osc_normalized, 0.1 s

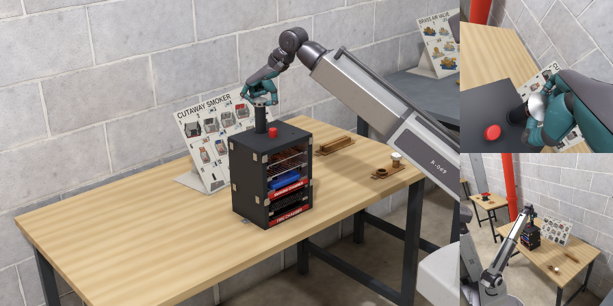R 612 434 338, -2 -3 -100, 73 68 -3, 15, tips 16 21 105, 18 69 103, 7 32 73, -8 29 70, -16 29 62. Base. Camera -935 1120 959, 85 -32 -41, -37 -93 -6

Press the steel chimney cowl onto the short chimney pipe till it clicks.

[0.002, -0.002, -0.013, 0.000, 0.000, 0.000, 0.99, 0.000, 0.000, 0.000, 0.000, 0.000, 0.000, 0.000, 0.000, 0.000, 0.000, 0.000, 0.000, 0.000, 0.000, 0.000, 0.000, 0.000, 0.000]
